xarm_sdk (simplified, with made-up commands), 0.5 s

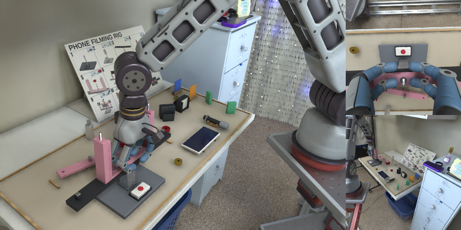R 844 -40 930, 0 0 -100, 79 62 0, 20, tips 19 -18 131, 18 18 131, -18 20 131, -18 -20 131. Base. Camera 940 519 1429, -28 -80 -52, -96 28 7
arm.set_servo_cartesian([843.9, -40.1, 929.6, -179.8, 0.1, 128.1])
arm.set_gripper_position(136)
arm.move_thumb(18.7, -18.2, 131.0)
arm.move_index(18.4, 18.1, 130.9)
arm.move_middle(-18.4, 19.6, 130.7)
arm.move_ring(-18.4, -19.6, 130.8)
base.move(0.0, 0.0, 0.0)

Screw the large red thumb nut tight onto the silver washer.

arm.set_servo_cartesian([844.7, -39.3, 987.3, -179.8, 0.0, 128.1])
arm.move_thumb(18.7, -18.1, 131.0)
arm.move_index(18.4, 18.2, 130.9)
arm.move_middle(-18.4, 18.8, 131.1)
arm.move_ring(-18.4, -18.9, 131.1)
base.move(-0.1, 0.1, 0.0)
